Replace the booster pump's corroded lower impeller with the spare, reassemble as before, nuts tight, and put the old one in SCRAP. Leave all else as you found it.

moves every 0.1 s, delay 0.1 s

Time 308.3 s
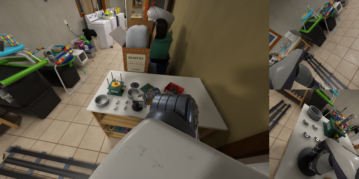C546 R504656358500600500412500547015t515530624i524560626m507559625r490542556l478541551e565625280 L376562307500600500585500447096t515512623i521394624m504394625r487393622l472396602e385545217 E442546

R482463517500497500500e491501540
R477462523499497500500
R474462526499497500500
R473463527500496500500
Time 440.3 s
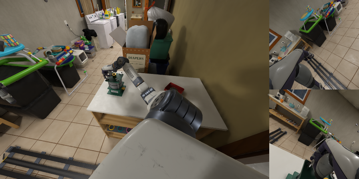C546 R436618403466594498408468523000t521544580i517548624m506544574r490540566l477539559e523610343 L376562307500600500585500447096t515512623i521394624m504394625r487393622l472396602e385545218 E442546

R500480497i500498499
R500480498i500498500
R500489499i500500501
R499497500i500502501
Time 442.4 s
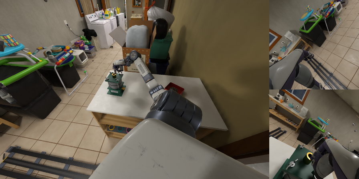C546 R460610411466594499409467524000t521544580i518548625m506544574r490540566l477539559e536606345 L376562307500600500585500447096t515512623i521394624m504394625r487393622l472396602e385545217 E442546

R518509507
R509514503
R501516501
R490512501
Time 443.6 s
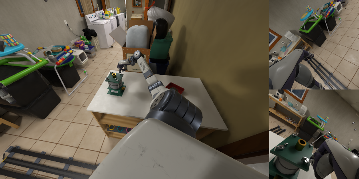C546 R466617423466594498408467523000t521544580i517547624m506544574r490540566l477539559e534601349 L376562307500600500585500447096t515512623i521394624m504394625r487393622l472396602e385545217 E442546

R514500481i499503501
R502501477
R491500478
R481500486i500499500
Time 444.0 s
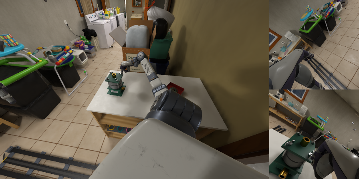C546 R471617417466594499409467524000t521544580i517551626m506544574r490540566l477539559e540605344 L376562307500600500585500447096t515512623i521394624m504394625r487393622l472396602e384545217 E442546

R477500495i499500500
R479500508i500501500
R486501518
R497501523i499505502
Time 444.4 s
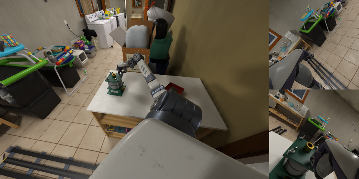C546 R464617415466594499408467523000t521544580i518545623m506544574r490540566l477539559e537606345 L376562307500600500585500447096t515512623i521394624m504394625r487393622l472396602e384545218 E442546

R508500523
R518500515i499504502
R522500504
R521500492i500498499
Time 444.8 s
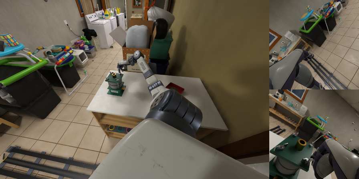C546 R466617423466594498408467523000t521544580i516552626m506544574r490540566l477539559e534601349 L376562307500600500585500447096t515512623i521394624m504394625r487393622l472396602e385545217 E442546

R514500482i500497499
R503501477i500497499
R493501478
R483500485i500499500
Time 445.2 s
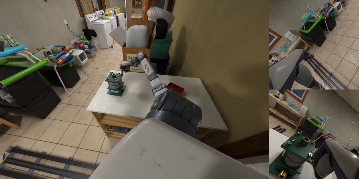C546 R471617418466594499408467524000t521544580i517549625m506544574r490540566l477539559e540605344 L376562307500600500585500447096t515512623i521394624m504394625r487393622l472396602e384545217 E442546

R478500494i500501500
R479500506
R484501516
R495501522i499506503
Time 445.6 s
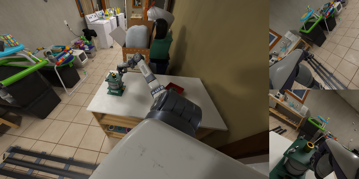C546 R464617415466594499408467523000t521544580i518542622m506544574r490540566l477539559e537606345 L376562307500600500585500447096t515512623i521394624m504394625r487393622l472396602e384545218 E442546

R506500523i498506503
R516500517i499505502
R522500507
R522500495
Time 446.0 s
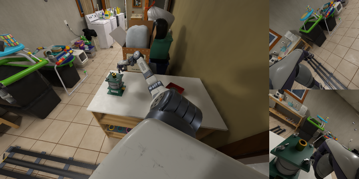C546 R465617423466594498408467523000t521544580i517550625m506544574r490540566l477539559e534601349 L376562307500600500585500447096t515512623i521394624m504394625r487393622l472396602e385545217 E442546

R517500485i500498499
R506500478
R495500477i500496499
R485500483
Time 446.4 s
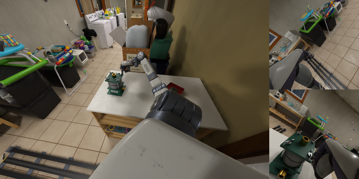C546 R472618418466594499409467524000t521544580i517548625m506544574r490540566l477539559e540604345 L376562307500600500585500447096t515512623i521394624m504394625r487393622l472396602e384545217 E442546

R478501491
R479500502
R484500511i499503501
R491500514
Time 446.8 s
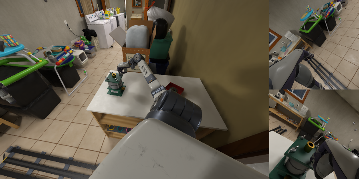C546 R464618414466594499408468524000t521544580i518545623m506544574r490540566l477539559e538606344 L376562307500600500585500447096t515512623i521394624m504394625r487393622l472396602e384545218 E442546

R497500513i499505502
R501500511i499506502
R503500509
hold
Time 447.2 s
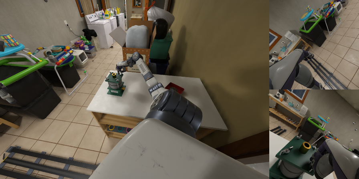C546 R462618419466594498408468523000t521544580i518545623m506544574r490540566l477539559e534603347 L376562307500600500585500447096t515512623i521394624m504394625r487393622l472396602e384545218 E442546

R502501506i498507502
hold
R502500506i498508502
R501500505
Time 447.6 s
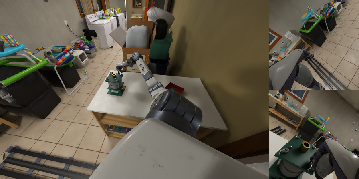C546 R463618420466594498408467523000t521544580i518546624m506544574r490540566l477539559e534603348 L376562307500600500585500447096t515512623i521394624m504394625r487393622l472396602e385545218 E442546

R500497501
R499493497
R501485496i498508502
R504479497501500499500i498507502
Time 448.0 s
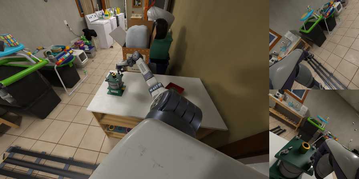C546 R462616418466594499408467524000t521544580i517548625m506544574r490540566l477539559e535603347 L376562307500600500585500447096t515512623i521394624m504394625r487393622l472396602e385545217 E442546

R512478498501500496500i500501500
R521481498500500492500i500497499
R531481498500500489500i501496499
R538481498500500487500i500497499e520482506
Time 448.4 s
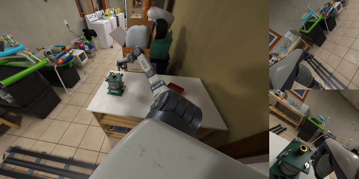C546 R468608418472596500407473523000t521544580i517550625m506544574r490540566l477539559e539599349 L376562307500600500585500447096t515512623i521394624m504394625r487393622l472396602e385545218 E442546

R541479497500500486500i500499500
R540479497500500486500
R534481497500500488500
R527486498500499490500
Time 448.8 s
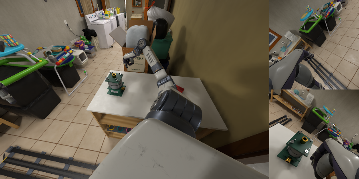C546 R485600416491600500403491524000t521544580i517548625m506544574r490540566l477539559e548591351 L376562307500600500585500447096t515512623i521394624m504394625r487393622l472396602e384545217 E442546

R516492499500499494500
R505498500500500498500
hold
hold
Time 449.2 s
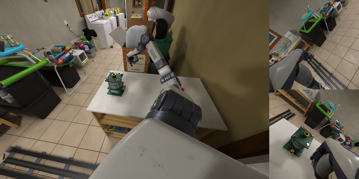C546 R493596416500600500403500523000t521544580i517548625m506544574r490540566l477539559e551587352 L376562307500600500585500447096t515512623i521394624m504394625r487393622l472396602e384545217 E442546

hold
Rt500500508i499508502m500500504r500500501
Rt498492529i499527504m500501520r500498513l501498506
Rt495468542i501541503m498522542r499508537l501500526
